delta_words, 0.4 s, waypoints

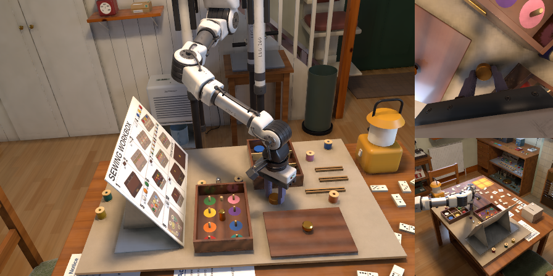R 137 746 766, 0 100 0, -71 0 70, 34. Base. Camera 789, -5 56 83, 100 9 0

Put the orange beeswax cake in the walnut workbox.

R right 3 up 42 away 9 cw 1 close 5
